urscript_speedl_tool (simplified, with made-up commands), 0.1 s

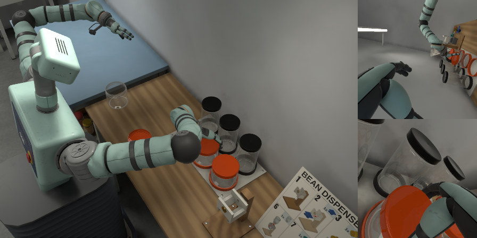R 111 1077 837, 2 100 2, 99 -2 -12, 81, tips 13 -21 98, 18 94 100, 4 92 104. L -225 852 1251, 71 70 -9, -40 51 76, 81, tips 13 27 93, 18 -106 93, 4 -107 94. Base. Camera 1173, 0 74 67, 100 0 0

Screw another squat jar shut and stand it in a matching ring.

right: speedl(in_tool([0.000, 0.000, 0.000, 0.00, 0.00, 0.00]), a=5)
right: rq_move(0)
right: set_thumb([-0.017, -0.110, -0.035])
right: set_index([0.004, 0.086, -0.020])
right: set_middle([0.000, 0.085, -0.010])
left: speedl(in_tool([0.000, 0.000, 0.000, 0.00, 0.00, 0.00]), a=5)
left: rq_move(0)
left: set_thumb([0.000, 0.000, 0.000])
left: set_index([0.000, 0.000, 0.000])
left: set_middle([0.000, 0.000, 0.000])
set_base([0.000, 0.000, 0.00])
